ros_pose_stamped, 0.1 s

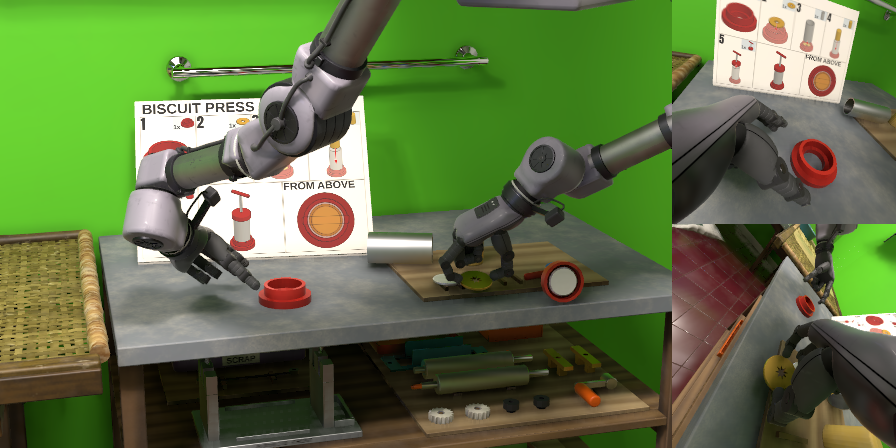R 201 -216 791, 16 -15 -98, 78 62 3, 28, tips 15 17 109, 24 75 110, 5 45 64, -12 42 57, -28 40 52. L 492 2 811, -47 -56 -68, -79 62 4, 94, tips 15 9 124, 25 -98 127, 5 -102 125, -11 -40 66, -27 -38 60. Base. Camera -571 1296 1349, 55 -79 -27, -83 -56 -1
right_pose: {position: {x: 0.2013, y: -0.2158, z: 0.7912}, orientation: {x: 0.433, y: 0.894, z: -0.034, w: 0.106}}
right_gripper: {position: 0.0283}
right_thumb: {thumb_x: 0.0151, thumb_y: 0.0169, thumb_z: 0.1092}
right_index: {index_x: 0.0235, index_y: 0.0755, index_z: 0.1100}
right_middle: {middle_x: 0.0050, middle_y: 0.0448, middle_z: 0.0640}
right_ring: {ring_x: -0.0117, ring_y: 0.0420, ring_z: 0.0570}
right_little: {little_x: -0.0276, little_y: 0.0395, little_z: 0.0516}
left_pose: {position: {x: 0.4916, y: 0.0023, z: 0.8108}, orientation: {x: 0.408, y: -0.821, z: 0.161, w: 0.367}}
left_gripper: {position: 0.0940}
left_thumb: {thumb_x: 0.0149, thumb_y: 0.0088, thumb_z: 0.1240}
left_index: {index_x: 0.0251, index_y: -0.0980, index_z: 0.1267}
left_middle: {middle_x: 0.0050, middle_y: -0.1024, middle_z: 0.1253}
left_ring: {ring_x: -0.0113, ring_y: -0.0401, ring_z: 0.0661}
left_little: {little_x: -0.0270, little_y: -0.0376, little_z: 0.0596}
base: {forward: 0.0000, left: 0.0000, turn_left: 0.000}

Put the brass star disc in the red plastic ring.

right_pose: {position: {x: 0.2010, y: -0.2153, z: 0.7910}, orientation: {x: 0.433, y: 0.895, z: -0.034, w: 0.105}}
right_gripper: {position: 0.0133}
right_thumb: {thumb_x: 0.0158, thumb_y: 0.0248, thumb_z: 0.1078}
right_index: {index_x: 0.0225, index_y: 0.0677, index_z: 0.1077}
right_middle: {middle_x: 0.0050, middle_y: 0.0446, middle_z: 0.0645}
right_ring: {ring_x: -0.0116, ring_y: 0.0421, ring_z: 0.0566}
right_little: {little_x: -0.0274, little_y: 0.0397, little_z: 0.0513}
left_pose: {position: {x: 0.4917, y: 0.0026, z: 0.8108}, orientation: {x: 0.408, y: -0.821, z: 0.161, w: 0.367}}
left_gripper: {position: 0.0942}
left_thumb: {thumb_x: 0.0151, thumb_y: 0.0089, thumb_z: 0.1238}
left_index: {index_x: 0.0257, index_y: -0.1023, index_z: 0.1252}
left_middle: {middle_x: 0.0050, middle_y: -0.1020, middle_z: 0.1253}
left_ring: {ring_x: -0.0113, ring_y: -0.0401, ring_z: 0.0669}
left_little: {little_x: -0.0270, little_y: -0.0383, little_z: 0.0597}
